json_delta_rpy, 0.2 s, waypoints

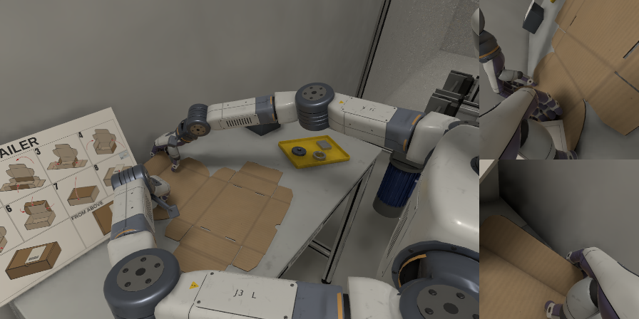R 798 -138 29, 4 1 -100, 99 10 4, 40, tips 15 22 125, 21 85 125, 4 69 126, -13 73 122, -28 74 110. L 699 30 22, 34 2 -94, -12 99 -2, 59, tips 15 -9 125, 21 -82 125, 4 -84 125, -13 -85 121, -28 -88 109. Base. Camera 171 491 675, 41 -71 -57, -84 -54 7

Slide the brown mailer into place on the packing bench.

{"right": {"position": {"x": -1.0, "y": 0.0, "z": -2.1}, "rotation": {"roll": 0.0, "pitch": 0.4, "yaw": 0.0}, "grip": 0.38, "thumb": {"thumb_x": -0.5, "thumb_y": 4.0, "thumb_z": 0.0}, "middle": {"middle_x": 0.0, "middle_y": -0.9, "middle_z": -0.2}, "ring": {"ring_x": -0.1, "ring_y": 0.1, "ring_z": -0.1}, "little": {"little_x": 0.0, "little_y": -3.9, "little_z": 0.0}}, "left": {"position": {"x": 0.6, "y": 4.2, "z": -7.1}, "rotation": {"roll": 1.0, "pitch": 0.3, "yaw": 0.0}, "grip": 0.59, "thumb": {"thumb_x": -0.1, "thumb_y": -0.1, "thumb_z": 0.0}, "index": {"index_x": 1.0, "index_y": 5.6, "index_z": 0.0}, "middle": {"middle_x": 0.0, "middle_y": 0.2, "middle_z": 0.0}, "ring": {"ring_x": 0.0, "ring_y": -0.2, "ring_z": 0.0}, "little": {"little_x": -0.2, "little_y": -0.2, "little_z": 0.0}}, "base": {"forward": 0.0, "left": -0.1, "turn_left": 0.0}}
